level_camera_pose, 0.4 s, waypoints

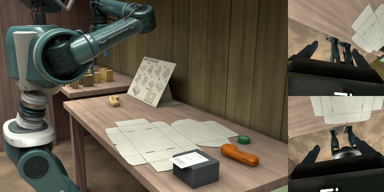R -188 146 1344, 0 100 0, 48 0 -88, 110. L -321 289 1648, 14 96 -23, 67 -27 -69, 110. Base. Camera 543, 0 25 97, 100 1 0
R453536586500600500548500412110 L420572662514596477567473431110 B500500500

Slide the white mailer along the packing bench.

R453537586 L450589643521584450563449441110
